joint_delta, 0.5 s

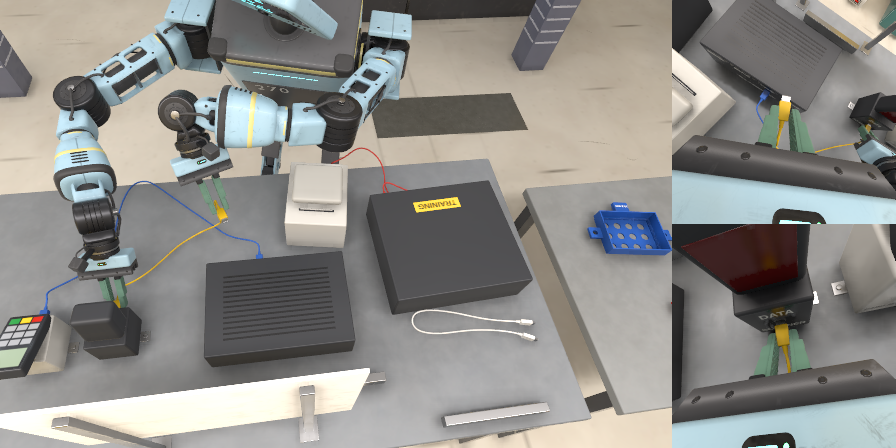R joints 114 43 -90 74 -106 45 21, 740 -285 45, 61 19 -77, 28 -96 -2, 16. L joints 133 -12 -83 69 65 -113 -71, 556 -69 224, 47 34 -81, 59 -81 0, 16. Torso joints 345. Base. Camera 1041 211 1012, -52 -3 -85, -13 99 5

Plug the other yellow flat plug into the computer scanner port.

R496462507436521496465484 L499499499494499504495484 B500500500
